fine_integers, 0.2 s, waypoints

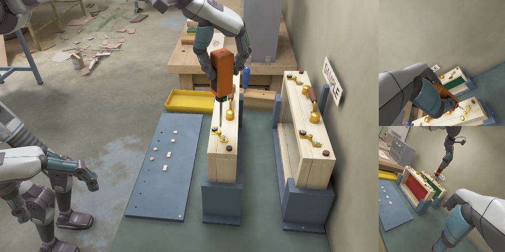R 620 -516 347, 25 15 -96, 84 46 29, 119, tips 21 -14 152, 30 130 154, 6 130 155. L 912 -201 461, -1 9 -100, -99 -17 -1, 30, tips 42 -34 151, 27 -89 155, 6 -80 152. Base. Camera 954 -828 783, -16 77 -62, 99 15 -6
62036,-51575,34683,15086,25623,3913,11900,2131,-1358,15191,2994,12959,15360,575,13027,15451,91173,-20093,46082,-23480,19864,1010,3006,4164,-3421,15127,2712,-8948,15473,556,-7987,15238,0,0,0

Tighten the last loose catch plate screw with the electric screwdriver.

61998,-51570,34668,15084,25623,3922,11900,2124,-1353,15192,2996,12954,15362,572,13022,15453,91698,-20927,45583,-22602,20693,978,1454,4017,-6518,14031,2928,-6251,14742,616,-7355,14997,-3,1,-1
